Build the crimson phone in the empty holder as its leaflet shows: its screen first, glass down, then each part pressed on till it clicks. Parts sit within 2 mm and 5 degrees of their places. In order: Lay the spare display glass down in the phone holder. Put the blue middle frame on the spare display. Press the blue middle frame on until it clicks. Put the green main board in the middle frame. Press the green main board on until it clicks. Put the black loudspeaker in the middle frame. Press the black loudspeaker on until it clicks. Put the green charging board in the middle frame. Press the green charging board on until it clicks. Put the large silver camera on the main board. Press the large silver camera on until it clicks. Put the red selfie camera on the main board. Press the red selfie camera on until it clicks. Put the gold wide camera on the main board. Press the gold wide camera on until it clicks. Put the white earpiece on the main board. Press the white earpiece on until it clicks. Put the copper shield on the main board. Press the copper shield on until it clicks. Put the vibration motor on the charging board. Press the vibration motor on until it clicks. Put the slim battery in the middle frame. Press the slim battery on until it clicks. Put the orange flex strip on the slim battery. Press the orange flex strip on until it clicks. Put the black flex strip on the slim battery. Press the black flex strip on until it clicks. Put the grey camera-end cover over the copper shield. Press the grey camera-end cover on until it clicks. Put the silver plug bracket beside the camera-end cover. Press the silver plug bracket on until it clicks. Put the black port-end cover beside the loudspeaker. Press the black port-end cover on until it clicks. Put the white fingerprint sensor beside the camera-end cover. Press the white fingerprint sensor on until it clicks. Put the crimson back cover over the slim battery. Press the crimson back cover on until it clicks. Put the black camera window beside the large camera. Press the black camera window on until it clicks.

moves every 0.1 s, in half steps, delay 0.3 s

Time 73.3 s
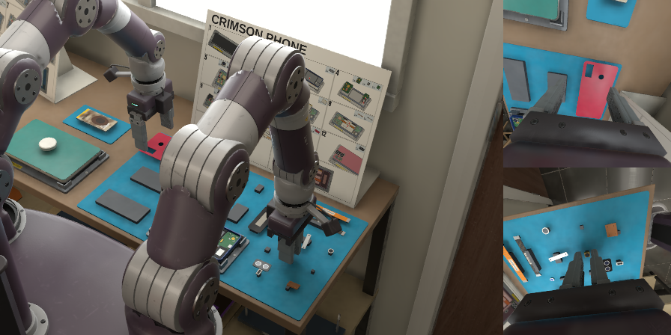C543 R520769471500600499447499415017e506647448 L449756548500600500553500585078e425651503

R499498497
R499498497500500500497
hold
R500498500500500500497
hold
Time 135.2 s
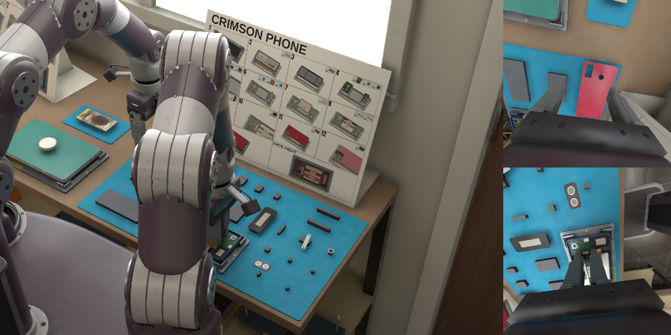C543 R486766481500600499448499415016e482645452 L449757548501600500553500585078e425652502

R470496515
R463498520
R465498521
R479498513
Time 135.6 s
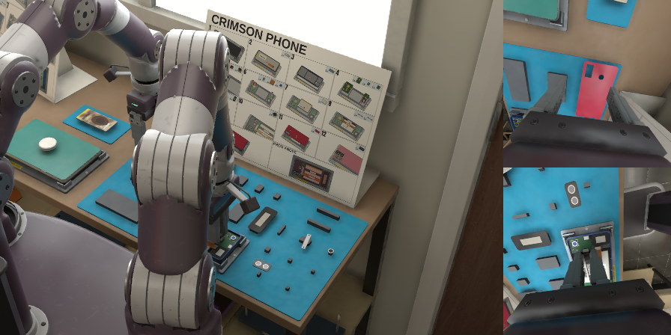C543 R484764482500600499448500415016e479644452 L449756548500600500553500585078e425652502

R492498502
hold
R499498497502500501484
hold
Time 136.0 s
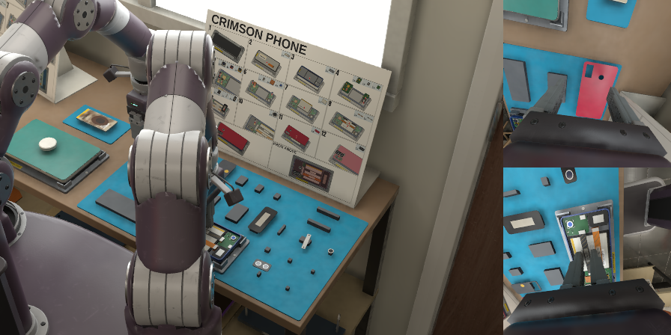C543 R478764486501600499447499415016e476645453 L449757548501600500553500585078e425652502

hold
hold
R501500498
R501504498
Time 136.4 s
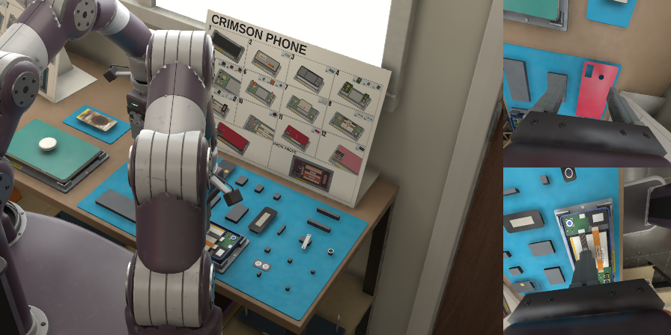C543 R478764486500600500448500415000e476645453 L449756548501600500553500585078e425652502

R501508498
R501508498
R499508497
R499510497
R499512497
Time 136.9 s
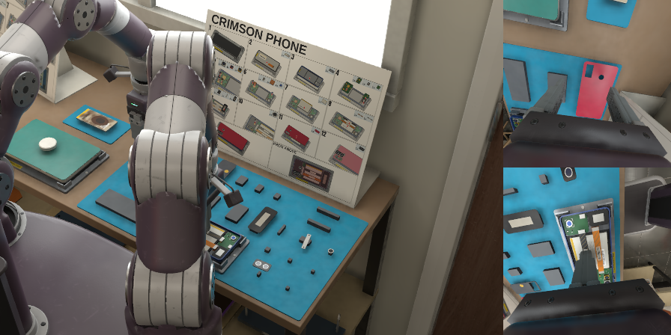C543 R478766486500600500447500415000e477646454 L449757548501600500553500585078e425652502

hold
hold
R501498498 L515498495
R504486498 L530498488
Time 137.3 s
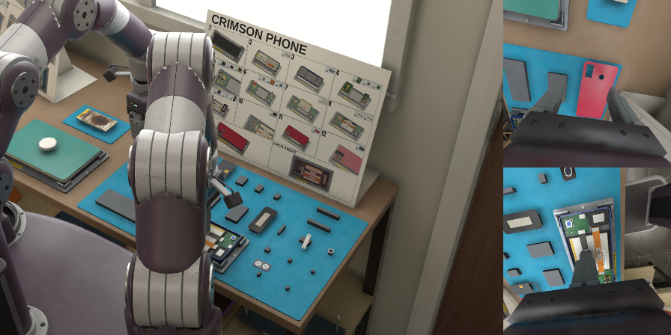C543 R478766486500600500447500415000e477646454 L449756548501600500553500585078e425652502

R525478496 L543498481
R550474494500500500540 L554496476
R576474493500500500540 L562498473
R595476493500500500540 L564502473
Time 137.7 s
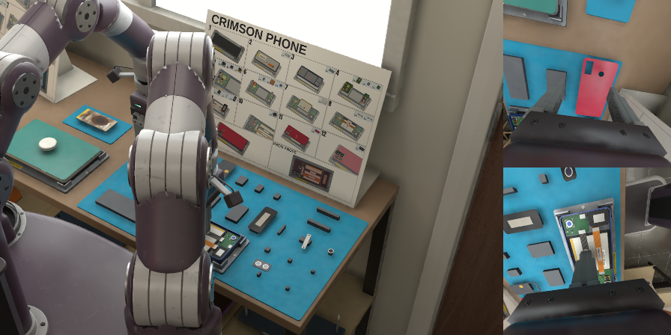C543 R478765486500600499448500415000e477646453 L452757547500600500553500585078e427653502

R604480493 L565506476
R606484492 L563508474
R606488492 L562510473499498497500
R604492493 L561512475
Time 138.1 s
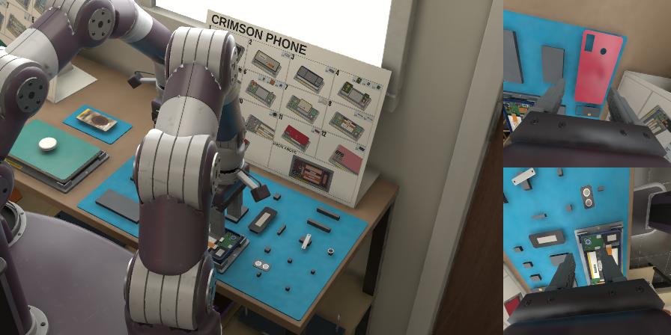C543 R495760485499600500447499415047e489642449 L466757541500600500553500585078e435655498

R594496494 L557512478
R582498495499500497500 L549512480500500500500
R562498497 L537510484
R539500497 L525508489
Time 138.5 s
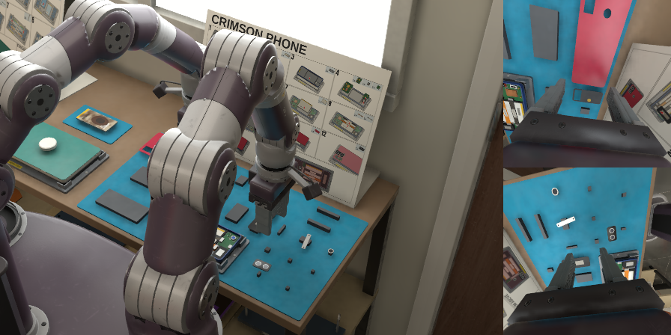C543 R516758484499600499447499415047e500644447 L479760536501600500553500585078e442660496

R518500497 L513504494
R505498499
hold
hold
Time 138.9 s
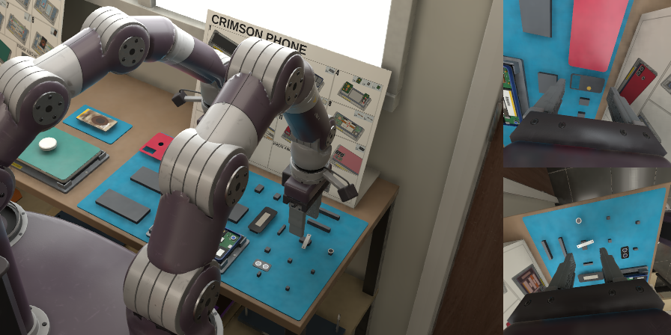C543 R528758483499600499447499415047e506645446 L486762533500600500553500585078e446663495

hold
hold
hold
L497498498
